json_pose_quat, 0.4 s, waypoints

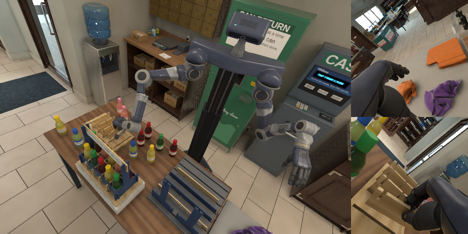R 353 -582 99, -25 -27 -93, -26 -91 33, 0, tips 15 39 125, 24 54 125, 6 55 126, -10 43 56, -22 42 51. L 424 409 347, 24 1 -97, -97 -4 -24, 96, tips 15 12 123, 21 -106 124, 4 -106 125, -13 -107 122, -28 -104 102. Base. Camera 1028 -67 1013, -72 -14 -67, -33 93 15
{"right": {"position": [0.353, -0.582, 0.099], "rotation": [0.153, 0.971, -0.149, -0.106], "gripper": 0.000, "thumb": [0.015, 0.039, 0.125], "index": [0.024, 0.054, 0.125], "middle": [0.006, 0.055, 0.126], "ring": [-0.010, 0.043, 0.056], "little": [-0.022, 0.042, 0.051]}, "left": {"position": [0.424, 0.409, 0.347], "rotation": [0.088, -0.715, 0.688, -0.084], "gripper": 0.096, "thumb": [0.015, 0.012, 0.123], "index": [0.021, -0.106, 0.124], "middle": [0.004, -0.106, 0.125], "ring": [-0.013, -0.107, 0.122], "little": [-0.028, -0.104, 0.102]}, "base": [0.000, 0.000, 0.000]}

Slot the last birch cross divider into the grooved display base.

{"right": {"position": [0.354, -0.581, 0.092], "rotation": [0.155, 0.970, -0.154, -0.103], "thumb": [0.016, 0.054, 0.119], "index": [0.022, 0.047, 0.123], "middle": [0.006, 0.048, 0.122], "little": [-0.021, 0.042, 0.051]}}
